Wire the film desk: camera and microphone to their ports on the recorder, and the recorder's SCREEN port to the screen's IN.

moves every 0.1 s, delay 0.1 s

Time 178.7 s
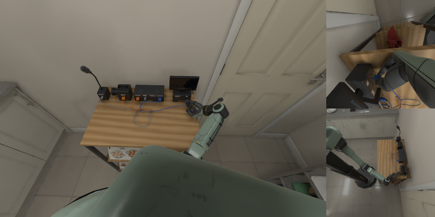C554 R540678391434506575500600492000t521544648i523569650m508554576r486551567e521650280 E429553

R500499505
R500499504499501501500
R499499504497501503500
R499499505496500504500
hold
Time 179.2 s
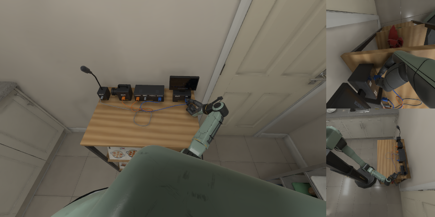C554 R540678394435506575498600490000t521544648i523569650m508554576r486551567e522648283 E429553

hold
hold
hold
hold
hold
hold
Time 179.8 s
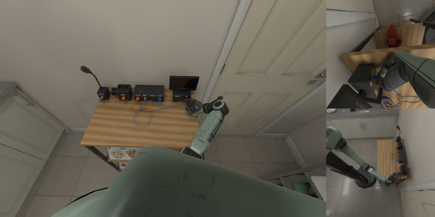C554 R540678394434506575496599488000t520544648i523569650m508554576r486551567e523647284 E429553

hold
hold
R499499505498501502500
R499499507496501504500
R499499508496500505500
R499499509497500504500
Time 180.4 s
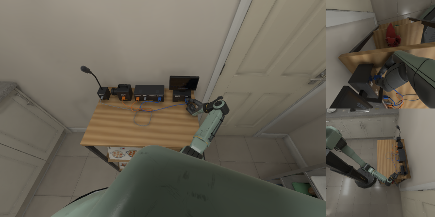C554 R540678395435506575493599485000t520545648i523569650m508554576r486551567e524645286 E429553

R499499510498500503500
R498499511
R498499510499500501500
R498499509t505526489
hold
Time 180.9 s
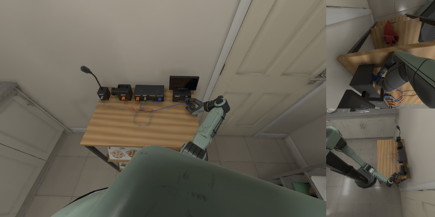C554 R540678397434506575488597481000t518545647i522569650m508554576r486551567e526642289 E429553

R498499509
hold
hold
R498499502506500494500
R498499496510500489500
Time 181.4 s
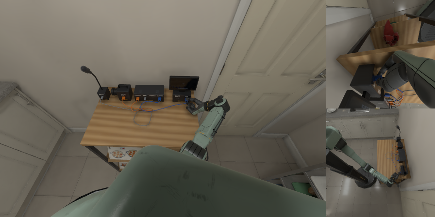C554 R540678397434506575489598482000t517546647i522569650m508554576r486551567e527641290 E429553

R498500496507500492500
R499500497503500497500
Rt502526489i504472487
R500499498
Rt501520492i503478491
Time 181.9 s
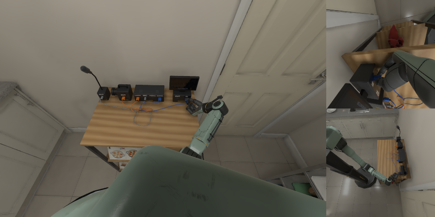C554 R540678395435506576498599490000t519545647i523569650m508554576r486551567e523647284 E429553

Rt501507498i501492498
R500498498t500499500i499500500
R500497498t500499500i499500500
R501497498t500501500
R502497497t500501500
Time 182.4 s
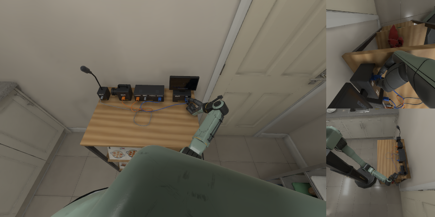C554 R540677395435506576498599490000t519544648i522572651m508554576r486551567e523647284 E429553

R505497496t500499500i500499499
R508498494t500495500i500502499
R511498493t500496500i500501498
R513498492
R514497490500499500500t500499500m500500501r500500501
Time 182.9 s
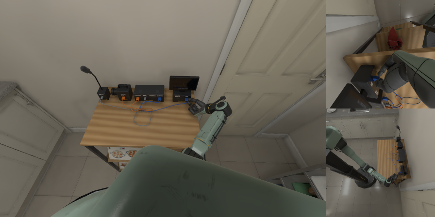C554 R544676393435506576498600490005t519540648i522574650m508554576r486551567e524647283 E429553

R513493489501498497500t500498500i499501500m500499506r500498506
R512489489502496493500t500498501i499501501m500500507r500497508
R509486488503492485500t500498501m500499505r500497508
R507485487505488478500t500496501i499503501m500498505r500499506
R503486487506486474500t500496500i499502500m500498505r500500504
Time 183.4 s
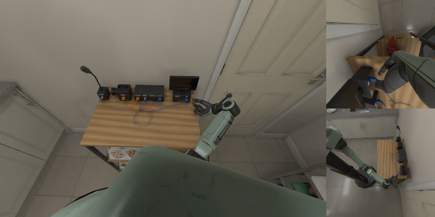C554 R551671386430515570516599495008t519538649i521576650m508553583r486548576e527646281 E429553

R500487487506486472500t500498500i499501500r500500503
R498487488507486472500t500496500i499503500m500500503r500500502
R496488488507485473500t501499500i500501500m500501502
R495489488506485473500t500496500i499504500
R494489487506485472500t500499500i500500499m499501502
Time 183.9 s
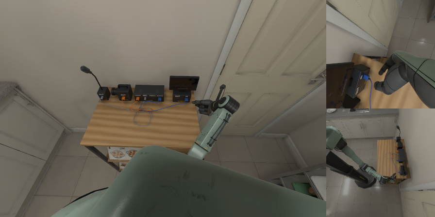C554 R550666378429546553562576517013t519533649i520579650m508551588r486548580e521651278 E429553

R493488487507485473500t500496500i500503500
R493488485507485473500t500499500i500501500
R492488483506486473500t500496500i499504500
R491488482506487475500t500499500i499501500
R492488481505489480500t500496500i499504500
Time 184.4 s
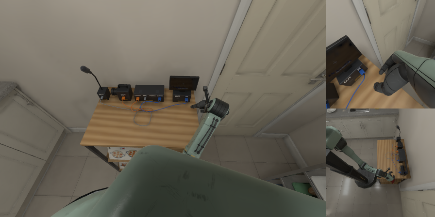C554 R547660369448574543584532544019t519530649i520582650m508552590r486548580e512658271 E429553

R494488481504492486500t500499500i499501500
R497491485502496494500t500496500i499505500
R499494490500498499500t501493500i500507500
R499497496t500490500i500510500
R500499499
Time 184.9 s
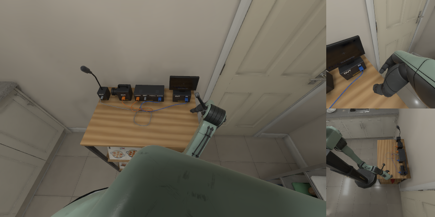C554 R546655361458581542583515554028t520524649i520589650m508552590r486548580e507662264 E429553

hold
hold
hold
hold
hold
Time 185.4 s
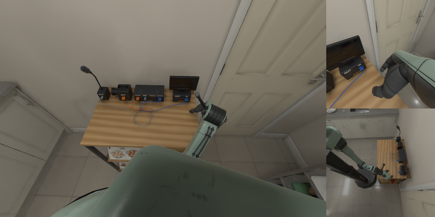C554 R546655361458581541583516554037t519518649i520594650m507552590r486548580e507662264 E429553

hold
hold
hold
hold
hold
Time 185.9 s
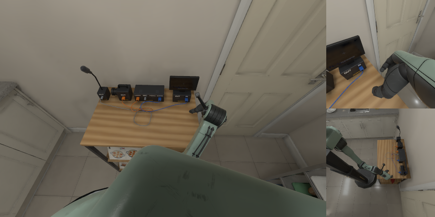C554 R546655361458581541583516554037t519518649i520594650m507552590r486548580e507662264 E429553

done
